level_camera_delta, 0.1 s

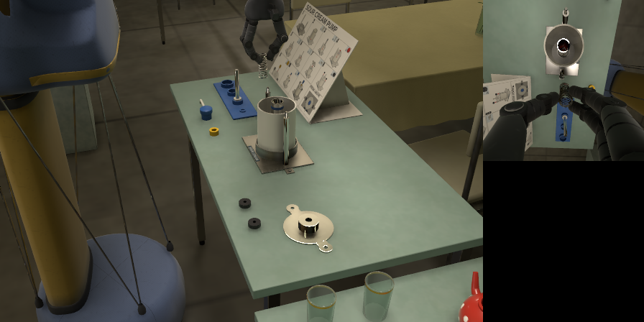R 48 606 1479, -2 100 1, -96 -2 -27, 15, tips 0 -18 176, 15 18 178, -15 20 178. Base. Camera 876, -2 55 84, 100 3 0

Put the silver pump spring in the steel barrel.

R518499451499500500486t500506498i500496498m500495499 B500500500
